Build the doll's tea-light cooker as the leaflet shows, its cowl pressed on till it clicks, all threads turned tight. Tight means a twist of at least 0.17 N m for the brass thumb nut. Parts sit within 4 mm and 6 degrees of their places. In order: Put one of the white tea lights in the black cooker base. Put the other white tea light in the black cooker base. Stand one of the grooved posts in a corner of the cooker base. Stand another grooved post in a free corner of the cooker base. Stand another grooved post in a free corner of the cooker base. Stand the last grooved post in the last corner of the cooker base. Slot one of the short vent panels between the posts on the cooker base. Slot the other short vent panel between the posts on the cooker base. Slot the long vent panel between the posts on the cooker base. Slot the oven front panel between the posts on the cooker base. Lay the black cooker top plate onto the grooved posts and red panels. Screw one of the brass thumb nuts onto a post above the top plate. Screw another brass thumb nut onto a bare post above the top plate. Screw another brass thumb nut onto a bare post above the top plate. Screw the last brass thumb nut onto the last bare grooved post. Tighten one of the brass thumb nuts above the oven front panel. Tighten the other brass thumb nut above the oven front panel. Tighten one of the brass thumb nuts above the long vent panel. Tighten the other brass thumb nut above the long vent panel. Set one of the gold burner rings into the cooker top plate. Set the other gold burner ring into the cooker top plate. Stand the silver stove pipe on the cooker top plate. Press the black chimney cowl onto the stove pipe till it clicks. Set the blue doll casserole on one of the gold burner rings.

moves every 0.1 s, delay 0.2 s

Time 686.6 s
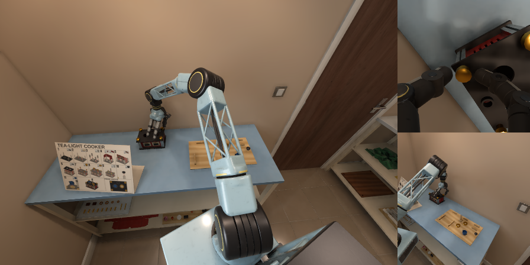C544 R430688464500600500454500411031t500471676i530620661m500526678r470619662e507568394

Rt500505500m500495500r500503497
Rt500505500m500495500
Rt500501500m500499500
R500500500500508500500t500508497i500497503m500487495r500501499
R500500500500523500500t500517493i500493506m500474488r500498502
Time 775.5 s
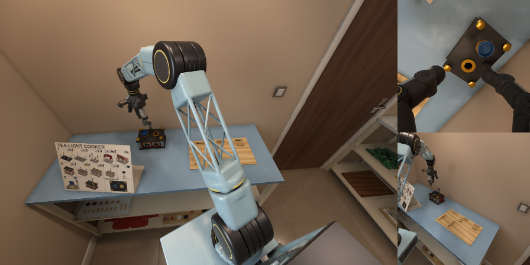C544 R411646437498600498437501577053t500461676i530618663m500537678r470625657e487535360

Ri500507493
Ri500503497
hold
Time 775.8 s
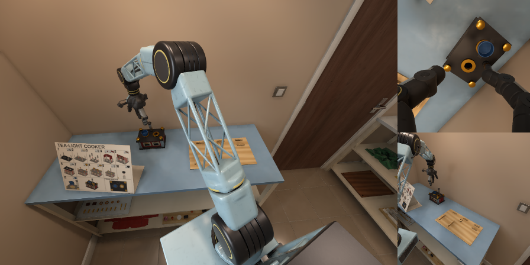C544 R411646437498600498437501577053t500461676i530623658m500537678r470625657e487535360

hold
Ri500504496
hold
hold
Ri500503497
hold
hold
Ri500503497
hold
hold
Ri500503497
hold
hold
Ri500503497
hold
Ri500503497
Ri500503497
Ri500503497
Ri500503497
Ri500504496
hold
Ri500506495
hold
hold
Ri500505496
Ri500505496
Ri500505496
Ri500504496
Ri500503497
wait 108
done
